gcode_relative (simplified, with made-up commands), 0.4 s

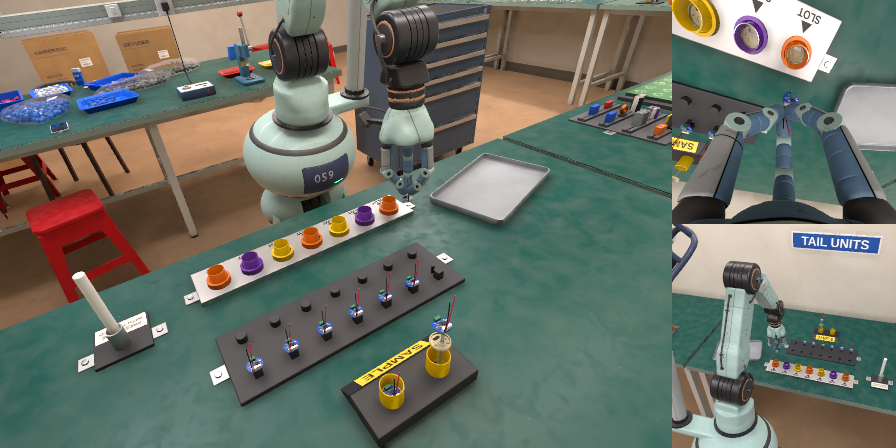R 401 -31 92, 6 -1 -100, 23 97 1, 0, tips 0 -7 147, 8 4 147, -7 4 147. Base. Camera 853 -441 439, -72 40 -57, 54 84 -9

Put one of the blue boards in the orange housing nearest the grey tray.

G91 G1 X-19.4 Y-3.0 Z-0.6 A-1.4 B1.1 C-0.5 S0.0
